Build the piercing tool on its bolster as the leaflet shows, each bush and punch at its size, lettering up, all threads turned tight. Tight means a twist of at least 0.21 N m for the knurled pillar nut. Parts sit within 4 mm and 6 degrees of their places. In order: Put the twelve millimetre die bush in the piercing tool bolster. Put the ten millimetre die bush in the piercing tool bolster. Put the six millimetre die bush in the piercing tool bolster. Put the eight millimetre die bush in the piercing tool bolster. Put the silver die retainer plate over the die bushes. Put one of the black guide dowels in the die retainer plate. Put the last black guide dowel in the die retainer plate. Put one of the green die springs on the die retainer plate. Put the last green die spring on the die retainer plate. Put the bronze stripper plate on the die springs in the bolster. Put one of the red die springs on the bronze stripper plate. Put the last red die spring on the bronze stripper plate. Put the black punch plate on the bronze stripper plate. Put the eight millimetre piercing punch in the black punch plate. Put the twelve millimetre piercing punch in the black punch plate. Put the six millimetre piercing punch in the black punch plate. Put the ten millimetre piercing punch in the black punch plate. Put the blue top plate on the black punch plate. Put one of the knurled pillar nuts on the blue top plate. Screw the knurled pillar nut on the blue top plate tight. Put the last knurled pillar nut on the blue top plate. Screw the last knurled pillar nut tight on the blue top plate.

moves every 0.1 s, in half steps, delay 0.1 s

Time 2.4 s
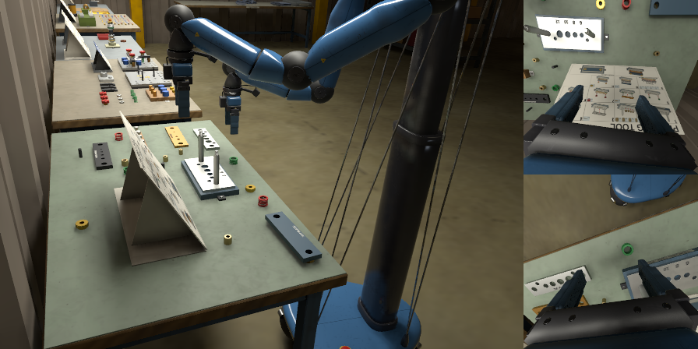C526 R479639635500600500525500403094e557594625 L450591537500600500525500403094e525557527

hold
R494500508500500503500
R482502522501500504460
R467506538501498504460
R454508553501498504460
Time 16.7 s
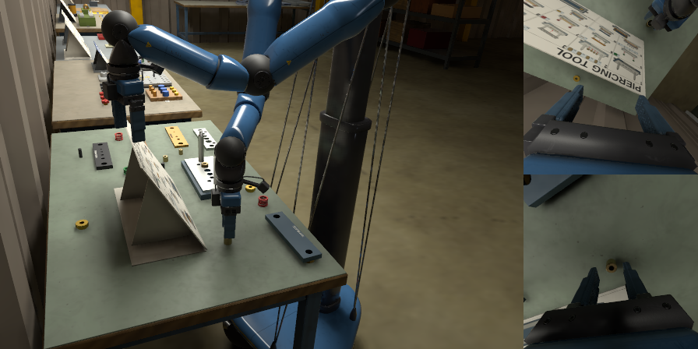C526 R485661495499600500516500401042e498584572 L427591489500600500561500421094e500557510

R500522500
R500514500
hold
hold
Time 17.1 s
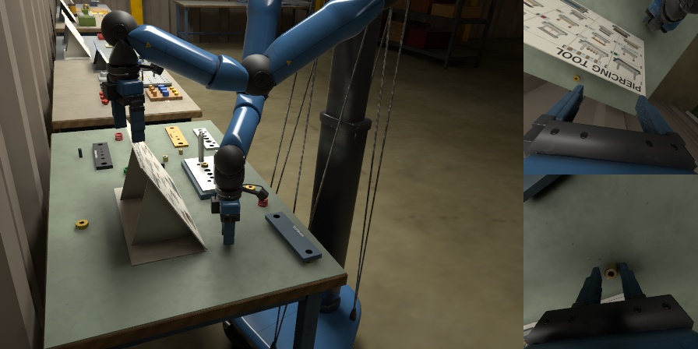C526 R485666494499600500516500401035e498583570 L427591489500600500561500421094e500557510

R501500501500500500465
hold
hold
hold
hold
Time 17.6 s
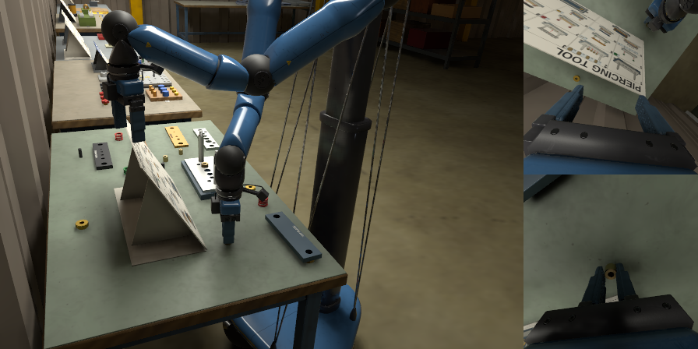C526 R485666494499600500516500401021e498583570 L427591489500600500561500421094e500557510

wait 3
R500496500
R500482503501506499500
R500466508501512499500
R493454522503518500500
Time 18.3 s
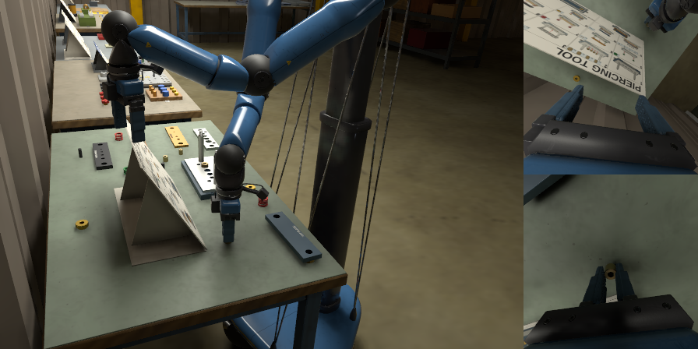C526 R485664495500600500515500401020e498583570 L427591489500600500561500421094e500557510

R483446540506526500500
R469448561507532499500
R459456576507534499500
R455466587504534499500
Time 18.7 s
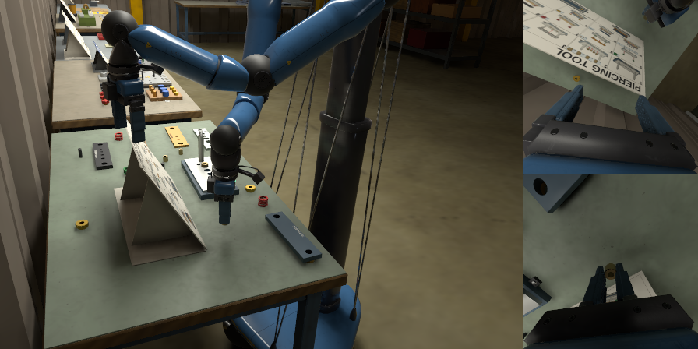C526 R481653503500600503496503400020e498588579 L427591489500600500561500421094e500557510

R452474593504532499500
R454484594506532500500
R455490596504532502500
R456494597503530500500
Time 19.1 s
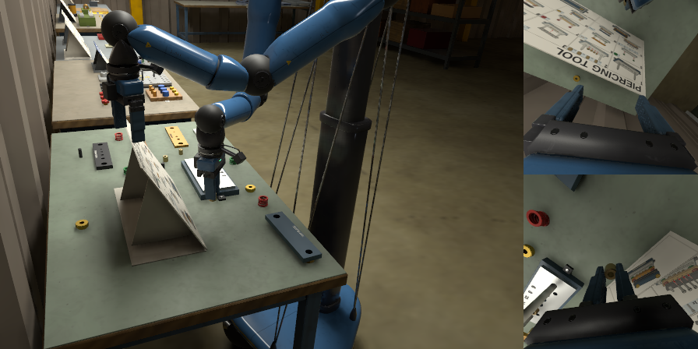C526 R471647523503600506471506404020e497593595 L427591489500600500561500421094e500557510

R459496597503528500500
R462502597501530501500
R465506600499530501500
R468508601499528501500
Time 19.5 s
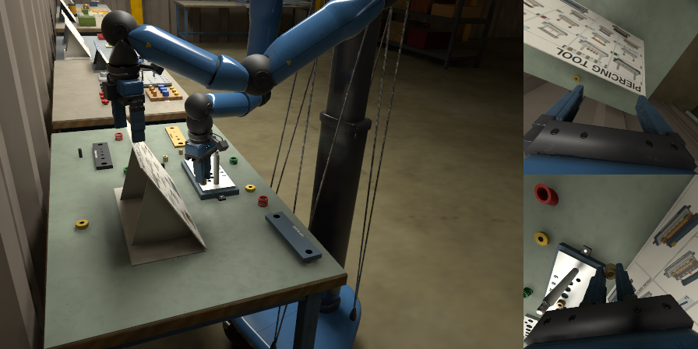C526 R462646544504600506450507414020e501595609 L427591489500600500561500421094e500557510

R472510599500530503500
R477514600500530503500
R482518601498530504500
R492522597498532504500
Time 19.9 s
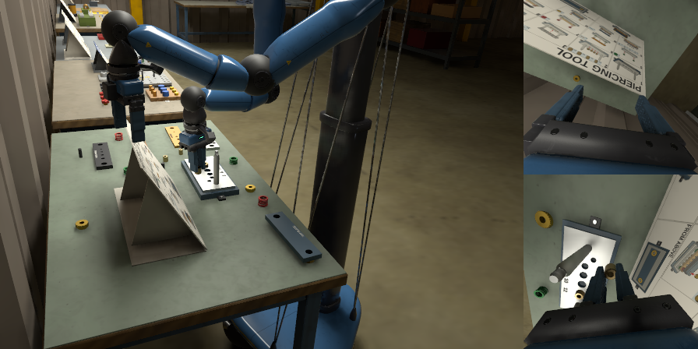C526 R456649566504600503432505427020e510595621 L427591489500600500561500421094e500557510

R502524591498532504500
R514524574500528506500
R523522555500524506500
R528518534498516504500
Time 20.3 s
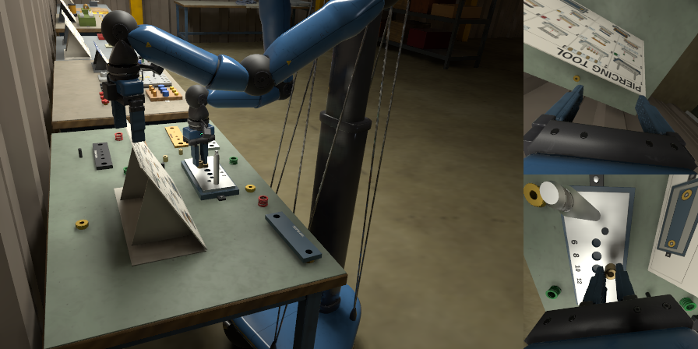C526 R456654586502600500417502445020e523593627 L427591489500600500561500421094e500557510

R526512517
R515506508
hold
hold
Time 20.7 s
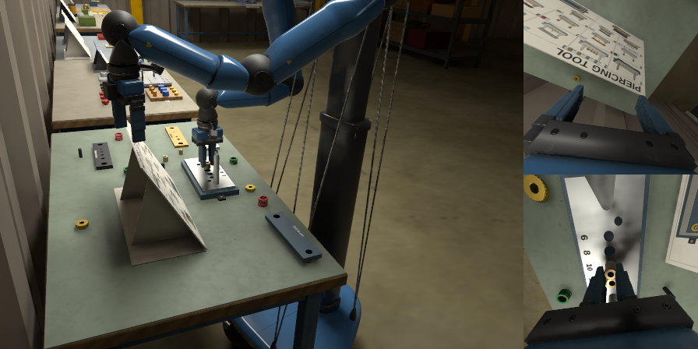C526 R461657591500600500413499451020e530591630 L427591489500600500561500421094e500557510

hold
R499504499
R500508497501502499500
R500508497
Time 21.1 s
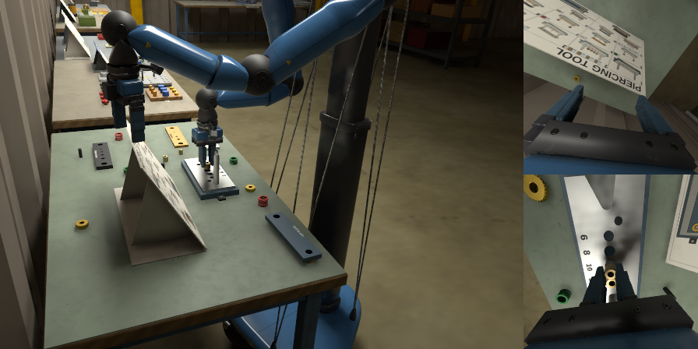C526 R461657591500600500413500451020e530591630 L427591489500600500561500421094e500557510

R500508500
R501510501
R500510500
R500510500
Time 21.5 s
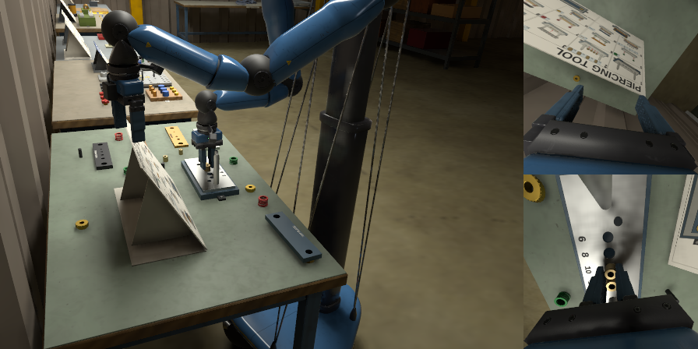C526 R461659590501600500413501451020e529591630 L427591489500600500561500421094e500557510

R500510500
R500506500
hold
hold
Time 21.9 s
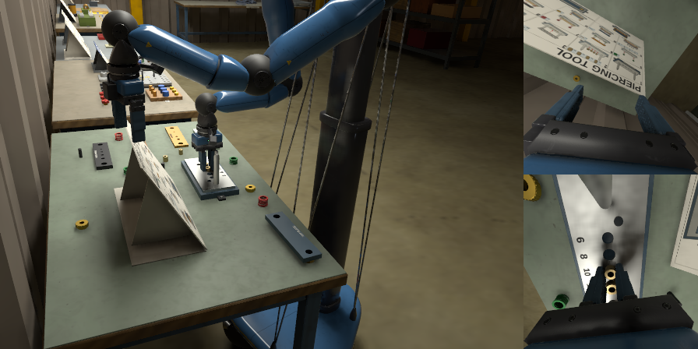C526 R461661590500600500413500451020e529591630 L427591489500600500561500421094e500557510

R500504500500500500510
hold
hold
hold
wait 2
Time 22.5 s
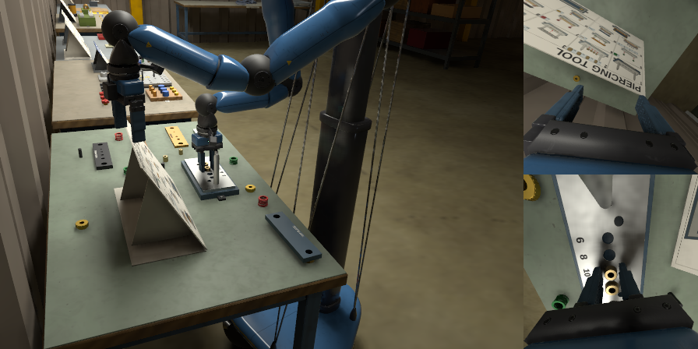C526 R461662590500600500413501451030e529591630 L427591489500600500561500421094e500557510

R500490500
R500476500
R496464501501500499500
R486458502505500490500
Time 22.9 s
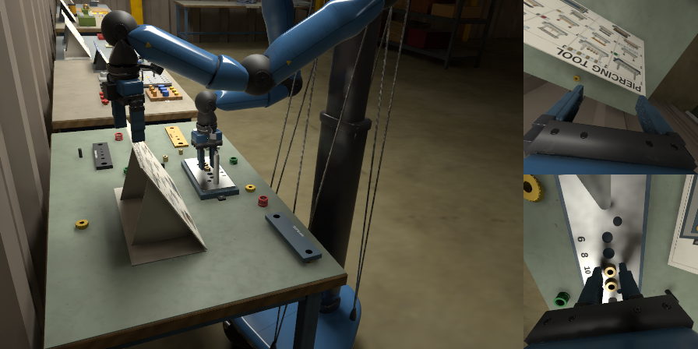C526 R461658590500600500413501451030e529591630 L427591489500600500561500421094e500557510

R466458507506500483500
R440460517509500478500
R422468531508500476507
R416478542504500478500
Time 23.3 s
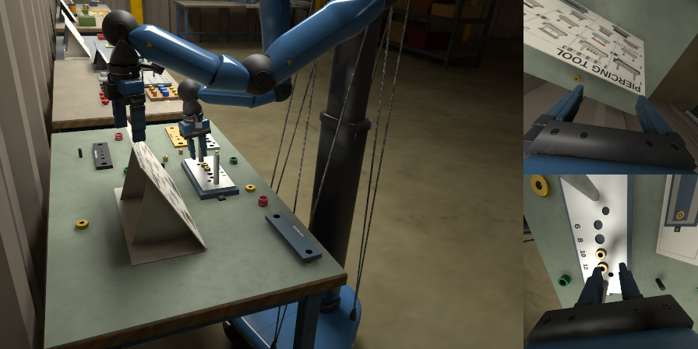C526 R451649593513599505414514452030e519594622 L427591489500600500561500421094e500557510

R423492558498500483500
R433502569495500491500
R449510580494500500500
R461516590494502508500
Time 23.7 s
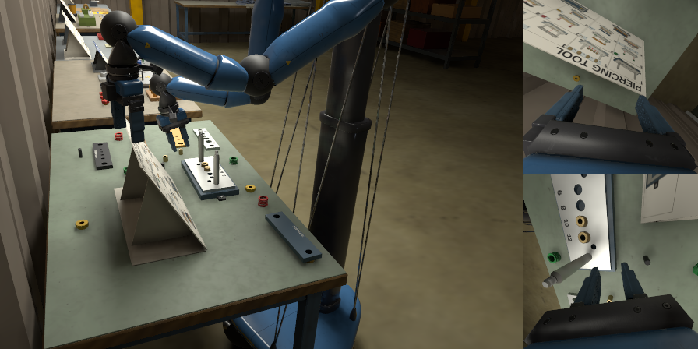C526 R435648606524597503416522451037e501596615 L427591489500600500561500421094e500557510

R475520594494502517500
R488522593495500521500
R496522585499498523500
R501520572505500523500
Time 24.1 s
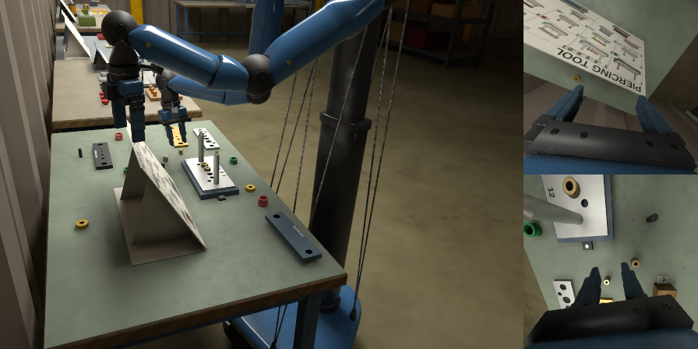C526 R430652627512599497413510451037e501595617 L427591489500600500561500421094e500557510

R503516557505500520500
R501512543504500513500
R500508527503500506500
R500504511
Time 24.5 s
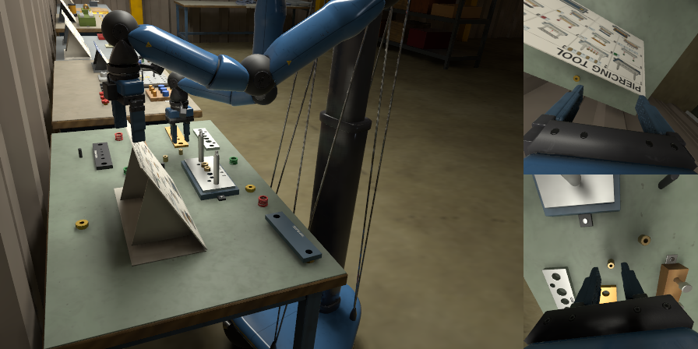C526 R430656638501600499413500451037e506596616 L427591489500600500561500421094e500557510

hold
hold
hold
R499518499501500501491
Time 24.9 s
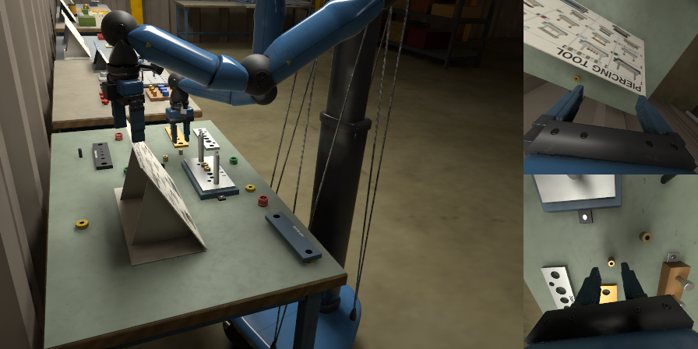C526 R430656639500600500413500451037e507596616 L427591489500600500561500421094e500557510

R497538497
R500540497
R500532500
R500522500
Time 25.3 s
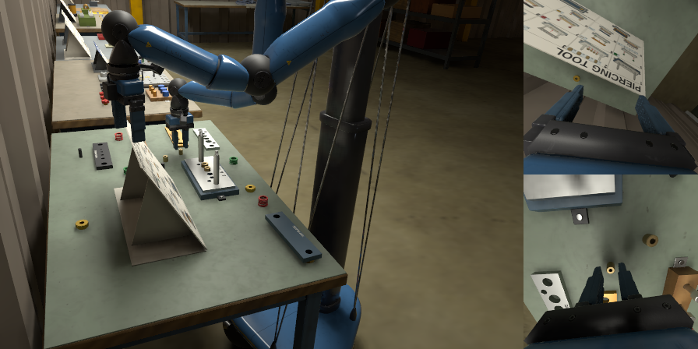C526 R430663638500600500413500451028e506596616 L427591489500600500561500421094e500557510

R500514500
R500506500
hold
hold
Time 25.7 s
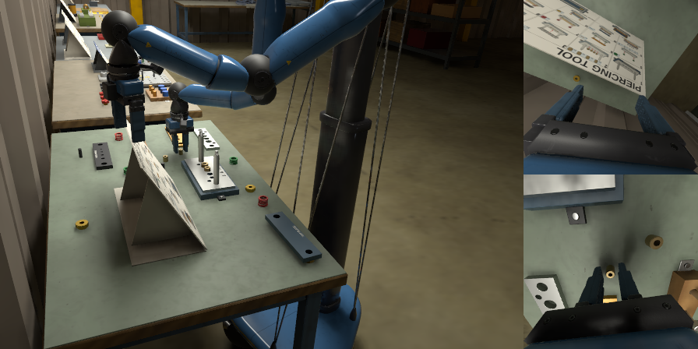C526 R430666638500600500413500451028e506596616 L427591489500600500561500421094e500557510

R500500500500500500471
hold
hold
hold
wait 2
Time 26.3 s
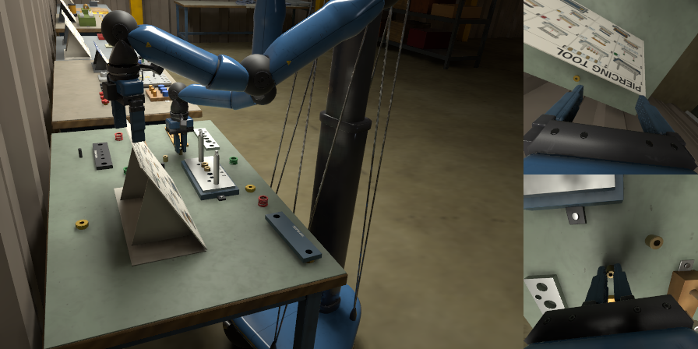C526 R430666638500600500413500451015e506596616 L427591489500600500561500421094e500557510

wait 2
R501490499
R500476494
R501464483499500499500
R503452468
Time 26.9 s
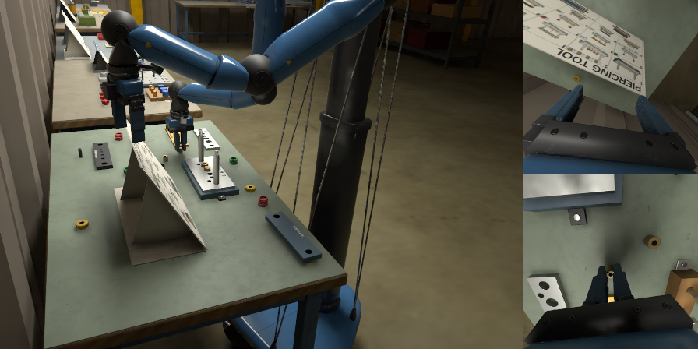C526 R430664638500600500413500451015e506596616 L427591489500600500561500421094e500557510

R506448448500500497500
R512450427
R518458416500500497500
R524468410
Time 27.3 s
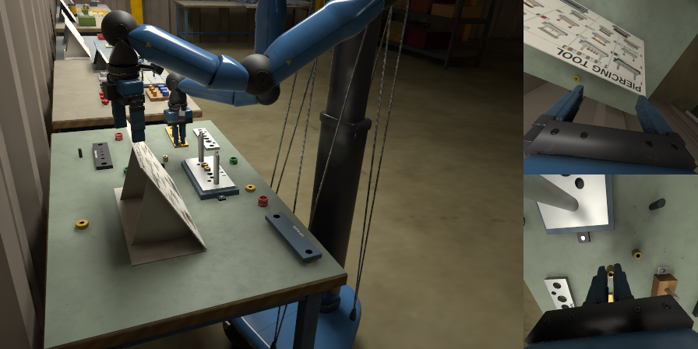C526 R431653626501600501413501451015e510595615 L427591489500600500561500421094e500557510

R529476408
R533482409499500499500
R541488411
R545494413
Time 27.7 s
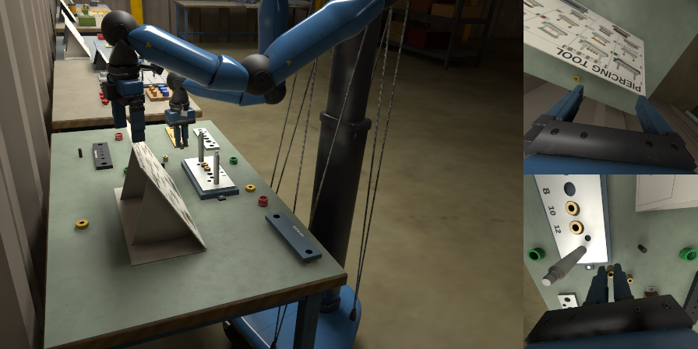C526 R437647606502600501413503451015e515595617 L427591489500600500561500421094e500557510

R552502417500500500500
R560508423
R566516433499500501500
R569524448497500503500
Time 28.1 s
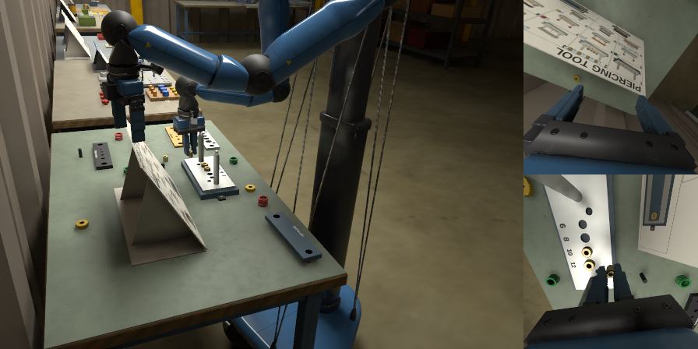C526 R448647588502600502413503451015e519594623 L427591489500600500561500421094e500557510

R564530463
R553532475496500501500
R542530483
R530524489
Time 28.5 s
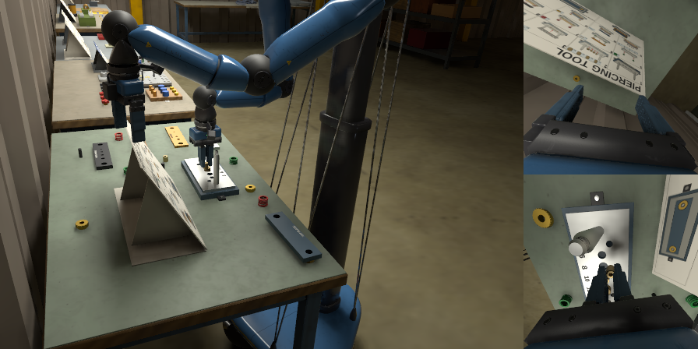C526 R462653579500600501413500451015e522593631 L427591489500600500561500421094e500557510

R519516491
hold
hold
hold
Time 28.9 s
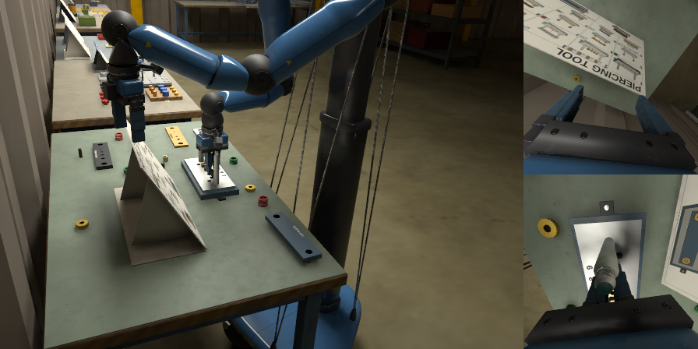C526 R466657577500600500413500451015e523592634 L427591489500600500561500421094e500557510

R500504503
R500510503
R500510500
R499508499
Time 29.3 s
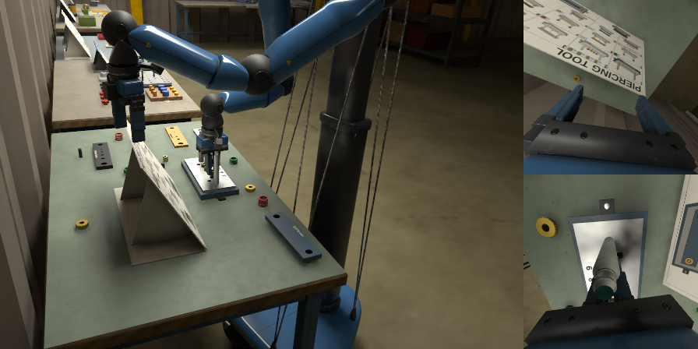C526 R466658578500600500413500451015e523592634 L427591489500600500561500421094e500557510

R500510500
R500510500
R501514501
R500512500
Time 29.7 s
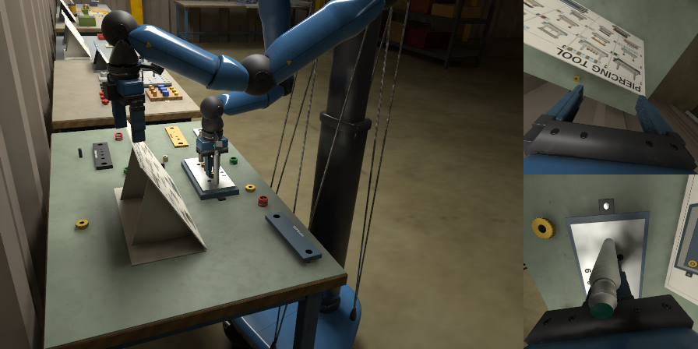C526 R466660577500600500413500451015e523592633 L427591489500600500561500421094e500557510

hold
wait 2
R499502501500500500510
R499502501500500500509
hold
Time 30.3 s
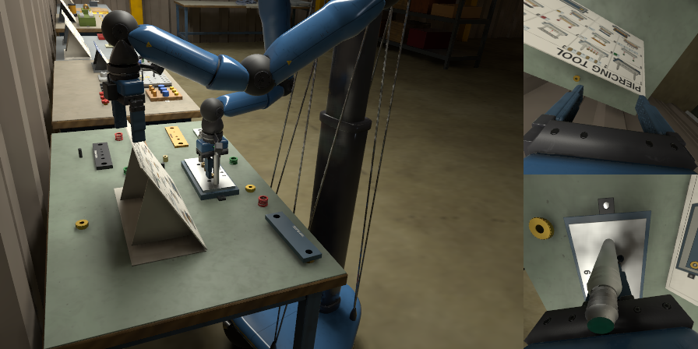C526 R466661577500600500413500451015e523592633 L427591489500600500561500421094e500557510

hold
hold
hold
R501492499
